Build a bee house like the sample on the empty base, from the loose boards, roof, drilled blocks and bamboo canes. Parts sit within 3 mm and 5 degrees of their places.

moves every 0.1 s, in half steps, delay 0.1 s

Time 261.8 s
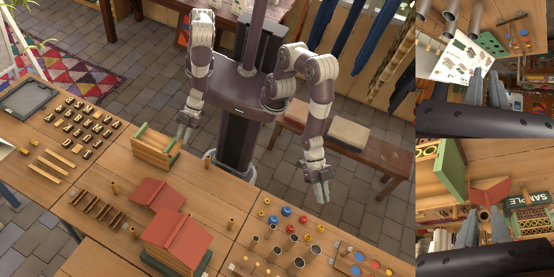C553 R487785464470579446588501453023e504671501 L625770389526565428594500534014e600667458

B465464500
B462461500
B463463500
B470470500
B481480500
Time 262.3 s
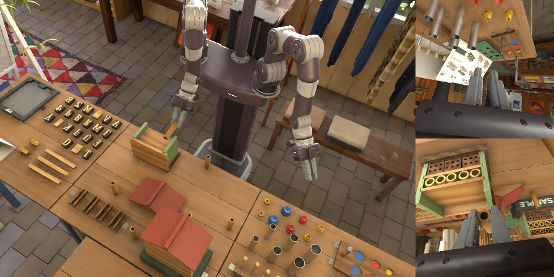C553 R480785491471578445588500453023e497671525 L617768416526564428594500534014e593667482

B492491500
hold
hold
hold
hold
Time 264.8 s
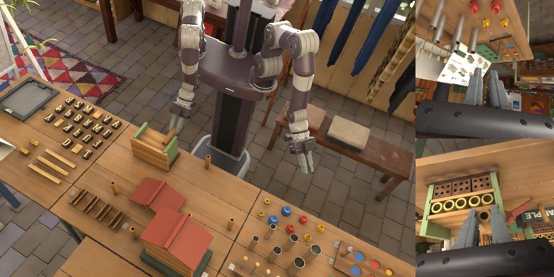C553 R478805489471579446588500453023e495691515 L616769419526564428594500534014e592667485

R501508492
R500502500500500500510
hold
hold
R498498501
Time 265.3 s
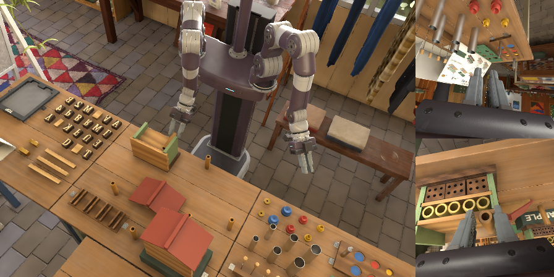C553 R478807487471579446588500453033e496692514 L616769419526564428594500534014e592667485

hold
hold
hold
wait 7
R507498515
R513500528
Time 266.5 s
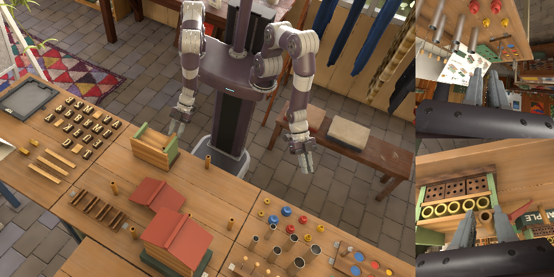C553 R478806487471579446588500453033e496692515 L616769419526564428594500534014e592667485

R515500534
R515500531
R509500521
hold
hold
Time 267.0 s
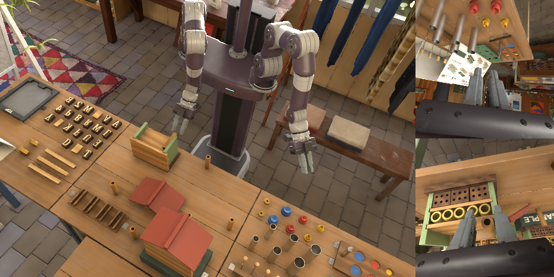C553 R482807493471579446588500453033e500693515 L616769419526564428594500534014e592667485

R498498501500500500476
hold
R500498503
hold
R498500501
R494500492
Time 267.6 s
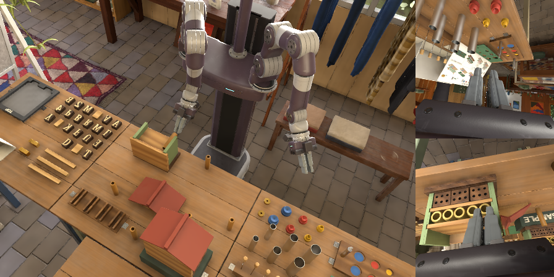C553 R482807493471579446588500453008e500693515 L616769419526564428594500534014e592667485

R489498483
R485498479
R485498479
R485498481
R487498485
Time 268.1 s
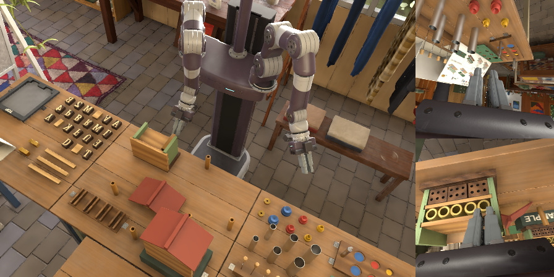C553 R479807488471579446588500453008e496692514 L616769419526564428594500534014e592667485

R494500492
hold
hold
hold
hold
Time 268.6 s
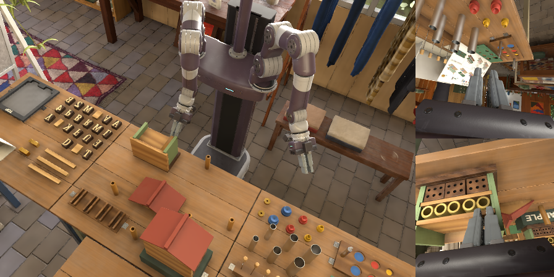C553 R478807486471579446588500453008e495692514 L616769419526564428594500534014e592667485

R498498501
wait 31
R511488522
R520476540500498500539
R520470538500492500500
R517470525501484502500
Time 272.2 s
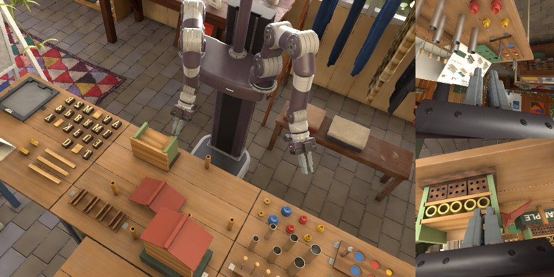C553 R481804491472579446589500454035e498689517 L616769419526564428594500534014e592667485

R514468511503478503500
R516466500504470505500
R523460481502452509500
R533456465499434514500
R540462451496418521500
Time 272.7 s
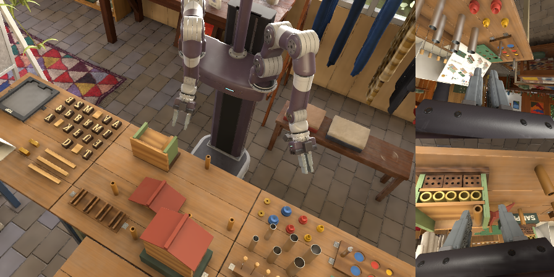C553 R486794490485579440599506484047e495679523 L616769419526564428594500534014e592667485

R541474443495410525500
R537484441491406530500
R531492443488406533500
R529498448485408535500
R528500452482410538500
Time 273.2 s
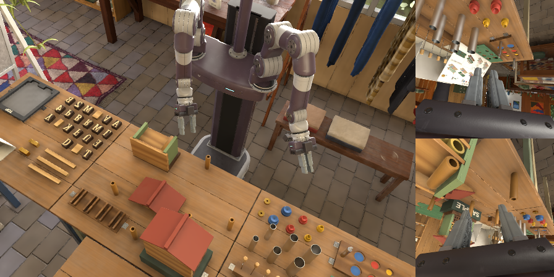C553 R496789475517575436574533558047e488678521 L616769419526564428594500534014e592667485

R526502456478412539500
R523504458476412540500
R520506461474414541500
R518506462473414543500
R519508464471416544500
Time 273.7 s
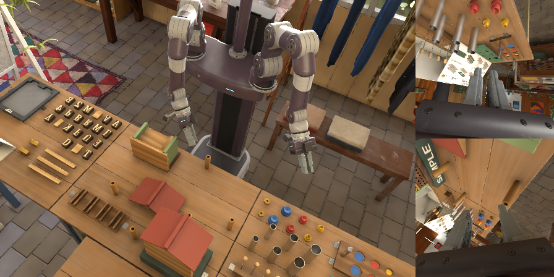C553 R502791463538574444497562579047e485683516 L616769419526564428594500534014e592667485

R516510463471416544500
R516510463470418545500
R515510465469420544500
R515512462467418545500
R514514463467420545500
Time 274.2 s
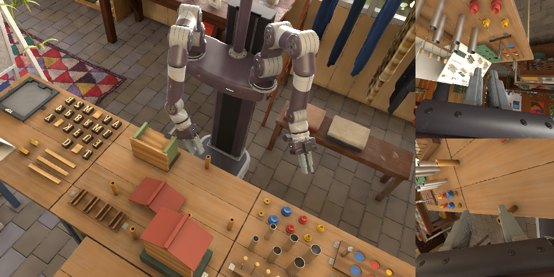C553 R507794453545578456425559529047e486689509 L616769419526564428594500534014e592667485

R514516460467422545500
R512516461469428541500
R509514467475442533500
R508512475481458524500
R505508483487472516500
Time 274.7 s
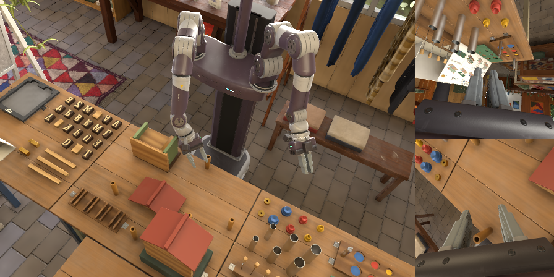C553 R510799442541584464411527462047e490695504 L616769419526564428594500534014e592667485

R504508489490478513500
R505512483487472516500
R507520477484464521500
R505524475484464521500
R505522481488472517500
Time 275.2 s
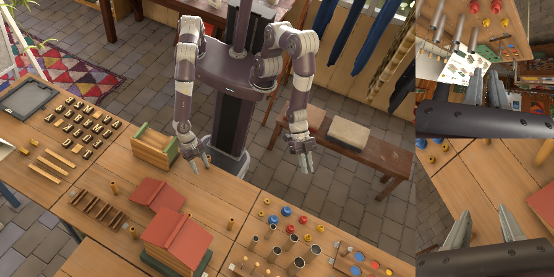C553 R512803437537586465423507437047e493701501 L616769419526564428594500534014e592667485

R502510490493484511500
hold
hold
hold
hold
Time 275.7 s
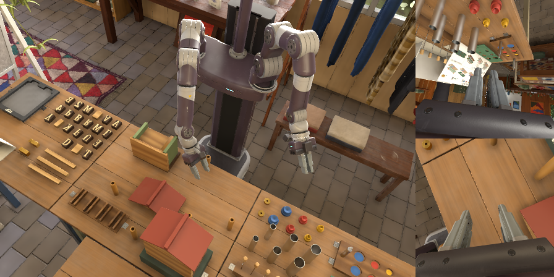C553 R512805435535587465430500429047e494703500 L616769419526564428594500534014e592667485

hold
B501503500
B506512500
B513524501
B519536501
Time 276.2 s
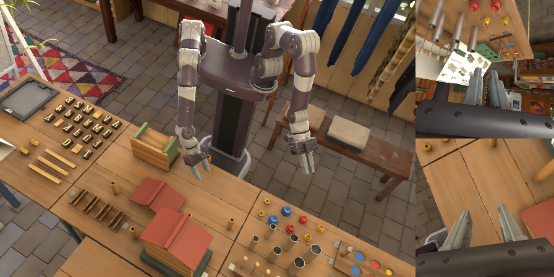C553 R514805431536586464430500429047e497703495 L618768416526564428594499534014e595667481

B524546501
B527553501
B528555502
B528554502
B525549501
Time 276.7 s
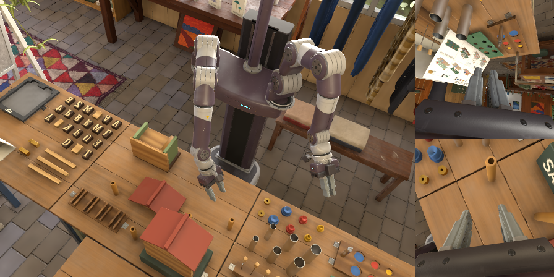C553 R533806404535587465430500429047e513703470 L637769389526565428594500534014e612667456

B521541501
B515529501
B509518500
hold
hold
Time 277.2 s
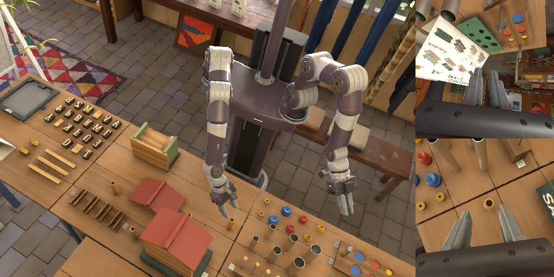C553 R541805391535587465430500429047e522703457 L645769377526565428594500534014e620667444

hold
hold
hold
hold
hold
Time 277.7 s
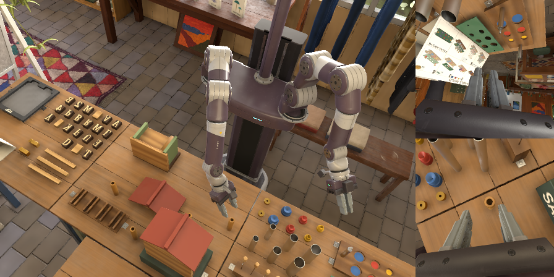C553 R541805392535587465430500428047e522703457 L645769377526565428594500534014e621667443

hold
hold
hold
R505516483
R511536466
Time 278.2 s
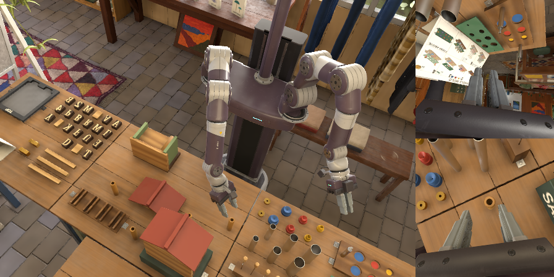C553 R541806391536587465430500429047e522705457 L645769377527564428594500534014e620667443

R518548465
R518548475
R513532487
R506512495
hold
